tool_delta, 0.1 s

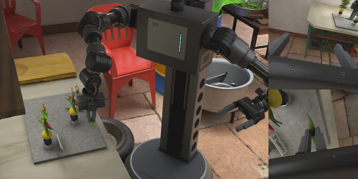R -165 947 1321, -2 100 8, 96 0 29, 11. L 389 844 1186, -89 30 -35, -36 5 93, 110. Camera 1040, 1 52 86, 100 -2 0

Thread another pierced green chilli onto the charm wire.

R505482449499500509497 L500500500
